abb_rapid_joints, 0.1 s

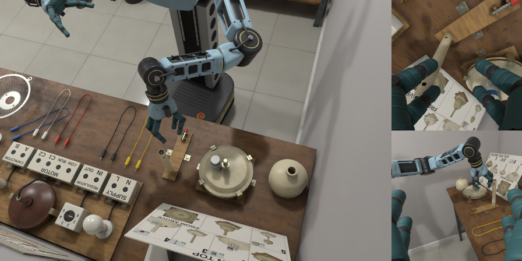R joints 16 37 7 124 118 -74 57, 400 -124 1158, 10 99 -7, 99 -11 -13, 112, tips 19 -66 131, 19 66 131, -19 66 131, -19 -66 131. L joints 68 48 -57 94 54 -100 8, 577 308 983, 31 23 -92, -87 46 -17, 41, tips 19 28 131, 19 -29 131, -19 -28 131, -19 28 131. Torso joints 682. Base. Camera 883 670 1852, -36 -29 -89, -47 88 -10
T_ROB_R: MoveAbsJ [16.0,37.5,6.9,123.9,118.2,-74.2,57.1], vmax, fine, tool0;
T_ROB_R: g_MoveTo 111.7;
T_ROB_R: Set_thumb [18.6,-65.9,131.2];
T_ROB_R: Set_index [18.6,65.7,131.2];
T_ROB_R: Set_middle [-18.6,65.7,131.2];
T_ROB_R: Set_ring [-18.6,-65.7,131.2];
T_ROB_L: MoveAbsJ [68.0,47.8,-57.4,93.6,53.6,-100.0,8.5], vmax, fine, tool0;
T_ROB_L: g_MoveTo 41.1;
T_ROB_L: Set_thumb [18.6,28.3,131.2];
T_ROB_L: Set_index [18.6,-29.0,130.9];
T_ROB_L: Set_middle [-18.6,-28.4,131.1];
T_ROB_L: Set_ring [-18.6,28.4,131.1];
Set_torso [681.8];
Set_base [0.0,0.0,0.0];

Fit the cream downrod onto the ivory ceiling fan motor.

T_ROB_L: MoveAbsJ [69.8,46.3,-60.4,91.3,54.1,-96.9,-11.4], vmax, fine, tool0;
T_ROB_L: g_MoveTo 40.8;
T_ROB_L: Set_index [18.6,-29.5,130.9];
T_ROB_L: Set_middle [-18.6,-28.6,131.1];
T_ROB_L: Set_ring [-18.6,28.6,131.1];
Set_base [0.0,0.1,0.0];
